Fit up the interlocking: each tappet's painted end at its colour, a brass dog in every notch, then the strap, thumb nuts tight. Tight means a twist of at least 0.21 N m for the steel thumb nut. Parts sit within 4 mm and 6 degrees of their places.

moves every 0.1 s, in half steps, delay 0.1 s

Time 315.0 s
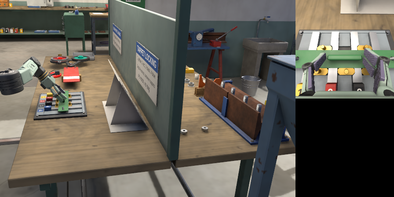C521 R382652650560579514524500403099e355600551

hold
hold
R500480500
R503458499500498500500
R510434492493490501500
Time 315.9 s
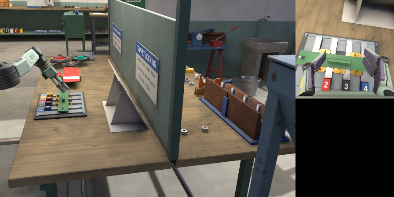C521 R388634645554583513542487410099e351590546

R552454460467448513500
R554460459470446513500
R552460460473446512500
R552460458473446512500
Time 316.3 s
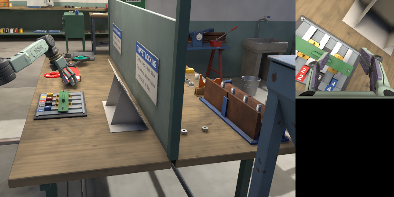C521 R399624636539591511575475438075e350586544

R552458460474444514500
R552460460476444513500
R552462460479444512500
R548464463483446512500
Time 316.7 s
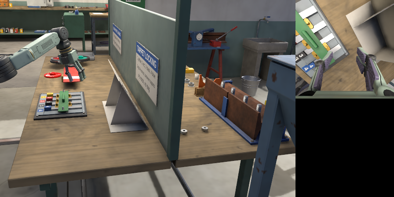C521 R411615627525597508595477480066e350584550

R538470469486454511500
R529478476490466508500
R520486485493478506500
hold
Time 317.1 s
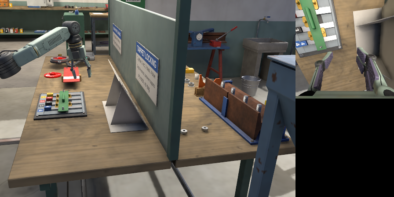C521 R418609621514599506598485511066e351582558

R503498499
hold
hold
hold
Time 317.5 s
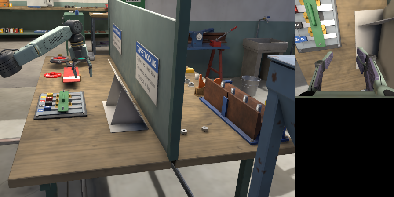C521 R419609620514599505598485514066e351582558

B500498499
B501494496
B502490493
B503487490
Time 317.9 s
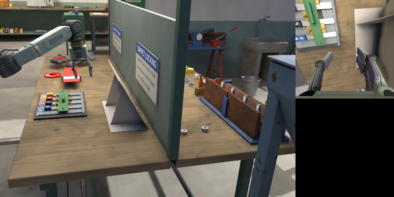C521 R421609616514599505598485512066e352582555

B504484487
B504480484
B504476482
B505472480
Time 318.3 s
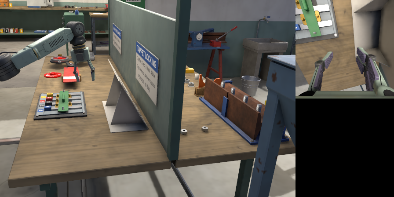C521 R427609599514599504599485508066e355582540

B506470477
B507467475
B507465473
B507462472
